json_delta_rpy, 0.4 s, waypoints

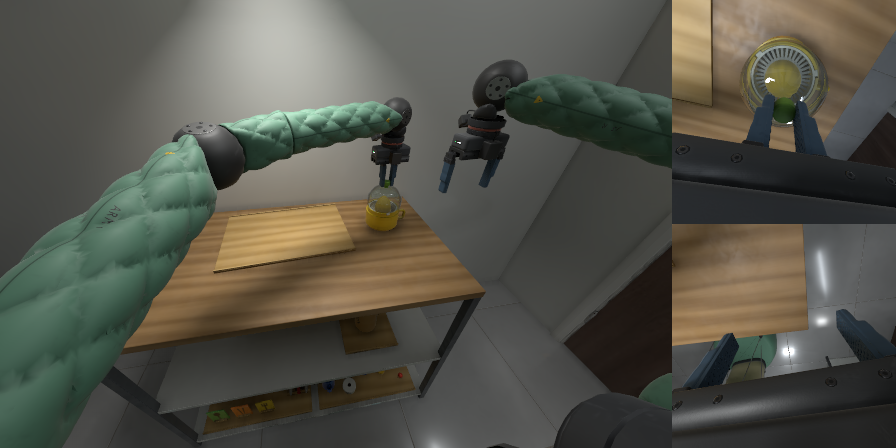R 562 -472 248, 0 0 -100, 0 -100 0, 110. L 782 -376 170, 0 0 -100, 0 -100 0, 22. Camera 146 -31 488, 79 -21 -57, -26 -97 0

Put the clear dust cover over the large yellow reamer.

{"right": {"position": {"x": 0.3, "y": 0.2, "z": -0.1}, "rotation": {"roll": -0.1, "pitch": 0.0, "yaw": 0.0}}, "left": {"position": {"x": 0.7, "y": 1.4, "z": -2.2}, "rotation": {"roll": -0.2, "pitch": 0.1, "yaw": 0.0}, "grip": 0.13}}
